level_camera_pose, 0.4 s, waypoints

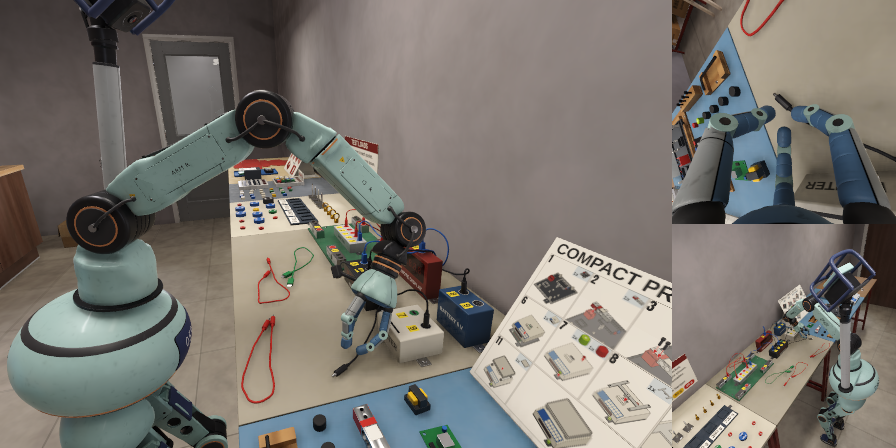R 26 449 575, -43 79 -44, 56 62 55, 22, tips 0 -20 147, 16 9 147, -16 9 147. Base. Camera 499, 0 33 94, 100 1 0
R507612394457579456556562555022t500500500i500500500m500500500 B500500500

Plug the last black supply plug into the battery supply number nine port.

R503620391457579456556562555018t500502500i499500500m500499500
